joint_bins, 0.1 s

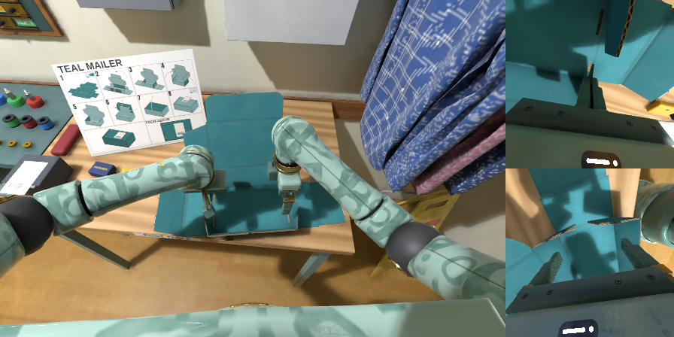R joints 33 12 -43 94 82 -138 8, 421 -100 906, -1 0 -100, -100 0 1, 109. L joints 51 26 -79 92 63 -91 95, 459 106 861, 29 0 -96, 0 100 0, 2. Torso joints 429. Base. Camera 109 -3 1456, 58 -3 -81, -5 -100 0

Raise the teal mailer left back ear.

128 130 129 130 131 126 129 253 128 128 128 128 128 128 128 0 128 128 128 128
